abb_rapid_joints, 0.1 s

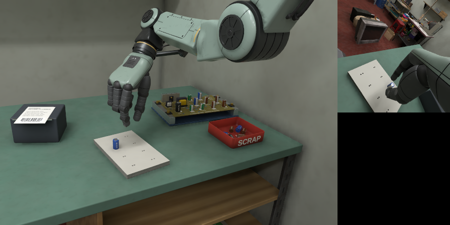R joints -9 25 67 37 -109 -110, 527 186 877, -3 3 -100, -59 80 4, 11, tips 20 35 149, 21 78 150, 8 52 89, -13 49 80. Torso joints 761. Camera -141 365 1177, 85 -36 -38, -37 -93 5
MoveAbsJ [-9.5,25.2,67.3,36.8,-108.9,-109.8], vmax, fine, tool0;
g_MoveTo 11.4;
Set_thumb [19.6,34.7,148.6];
Set_index [20.8,78.0,150.4];
Set_middle [7.9,52.4,89.3];
Set_ring [-13.5,48.6,79.8];
Set_torso [760.8];

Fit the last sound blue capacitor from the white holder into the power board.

MoveAbsJ [-14.3,30.3,58.5,34.4,-109.4,-117.3], vmax, fine, tool0;
g_MoveTo 11.2;
Set_thumb [19.8,34.8,148.6];
Set_index [20.2,77.6,150.2];
Set_middle [7.9,52.3,89.3];
Set_ring [-13.4,48.6,79.1];
